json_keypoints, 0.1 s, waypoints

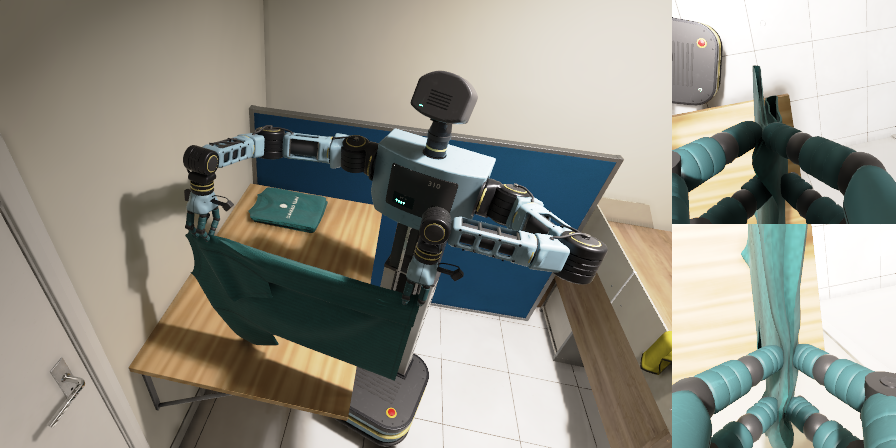R 497 -489 495, 15 2 -99, 98 15 15, 2, tips 18 -7 131, 19 12 131, -19 8 132, -19 -10 132. L 408 109 495, 15 2 -99, 98 15 15, 0, tips 18 -5 127, 19 -20 129, -19 -12 132, -19 4 132. Base. Camera 1117 208 1259, -71 -33 -62, -48 87 8
{"right": {"points": [478.8, -491.1, 613.7, 486.1, -490.9, 493.4, 507.7, -487.5, 496.7], "thumb": [17.9, -6.7, 130.9], "index": [18.6, 11.6, 131.1], "middle": [-18.6, 8.0, 131.9], "ring": [-18.6, -9.6, 131.9]}, "left": {"points": [390.7, 106.3, 613.3, 418.2, 110.4, 496.1, 398.6, 107.4, 493.1], "thumb": [18.4, -4.6, 127.4], "index": [18.6, -20.0, 129.1], "middle": [-18.6, -12.5, 131.6], "ring": [-18.6, 3.9, 131.5]}, "base": [0.0, 0.0, 0.000]}

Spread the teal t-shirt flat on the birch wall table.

{"right": {"points": [475.6, -446.4, 637.0, 489.3, -444.7, 517.3, 508.7, -442.5, 521.3], "thumb": [18.5, 23.3, 109.7], "index": [18.6, -29.4, 97.7], "middle": [-18.6, -36.1, 94.9], "ring": [-18.6, 33.6, 96.1]}, "left": {"points": [409.2, 153.7, 635.6, 442.5, 157.6, 519.9, 423.0, 155.4, 516.0], "thumb": [18.6, -25.8, 111.1], "index": [18.6, 17.0, 107.0], "middle": [-18.6, 31.8, 96.7], "ring": [-18.6, -37.1, 94.5]}}
